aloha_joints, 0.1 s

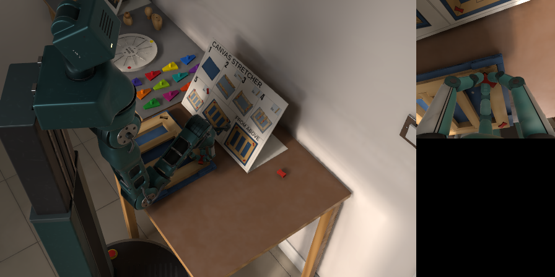R joints -39 0 121 22 -87 150, 313 244 50, 0 0 -100, -26 -97 0, 10, tips 0 -13 152, 12 7 152, -11 6 152. Torso joints 662. Base. Camera 244 -859 1457, 5 64 -76, 100 -8 0
[-0.682, 0.003, 2.115, 0.391, -1.527, 2.617, 0.06, 0.000, -0.013, 0.152, 0.012, 0.007, 0.152, -0.011, 0.006, 0.152, 0.662, 0.000, 0.000, 0.000]

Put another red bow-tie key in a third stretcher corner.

[-0.685, 0.002, 2.107, 0.390, -1.518, 2.614, 0.00, 0.000, -0.006, 0.148, 0.000, 0.000, 0.146, 0.000, 0.000, 0.146, 0.662, 0.000, 0.000, 0.000]
